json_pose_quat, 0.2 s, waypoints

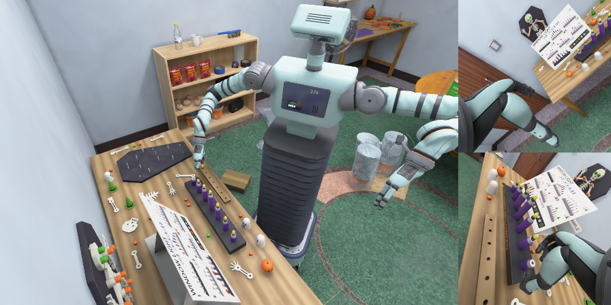R 350 -370 116, 0 0 -100, 97 25 0, 22, tips 13 15 90, 14 62 91, 5 36 62. L 419 350 372, 0 0 -100, -91 42 0, 81, tips 13 10 103, 18 -89 104, 3 -90 105. Base. Camera 1057 179 957, -67 -37 -65, -47 88 -2
{"right": {"position": [0.350, -0.370, 0.116], "rotation": [0.001, -0.612, -0.791, -0.001], "gripper": 0.022, "thumb": [0.013, 0.015, 0.090], "index": [0.014, 0.062, 0.091], "middle": [0.005, 0.036, 0.062]}, "left": {"position": [0.419, 0.350, 0.372], "rotation": [0.002, 0.538, -0.843, -0.001], "gripper": 0.081, "thumb": [0.013, 0.010, 0.103], "index": [0.018, -0.089, 0.104], "middle": [0.003, -0.090, 0.105]}, "base": [0.000, 0.000, 0.000]}

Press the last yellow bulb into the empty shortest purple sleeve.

{"right": {"position": [0.284, -0.416, 0.086], "rotation": [-0.004, -0.612, -0.791, 0.000], "gripper": 0.019, "thumb": [0.013, 0.016, 0.091], "index": [0.013, 0.062, 0.091], "middle": [0.005, 0.037, 0.062]}, "left": {"position": [0.419, 0.350, 0.371], "rotation": [0.001, 0.538, -0.843, 0.000]}, "base": [0.000, 0.001, 0.000]}
